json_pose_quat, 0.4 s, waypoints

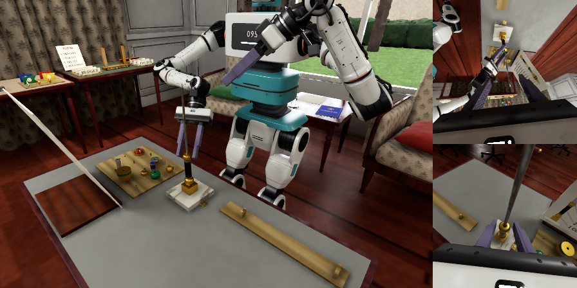R 508 5 173, 59 31 -75, 47 -88 0, 47. L 443 150 451, 25 -68 -69, 94 34 0, 80. Camera 966 573 604, -64 -60 -48, -68 73 -1
{"right": {"position": [0.508, 0.005, 0.173], "rotation": [0.085, -0.906, -0.228, -0.346], "gripper": 0.047}, "left": {"position": [0.443, 0.150, 0.451], "rotation": [0.321, 0.527, 0.754, -0.225], "gripper": 0.080}}

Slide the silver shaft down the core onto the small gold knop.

{"right": {"position": [0.475, -0.026, 0.172], "rotation": [0.081, -0.909, -0.217, -0.348]}}
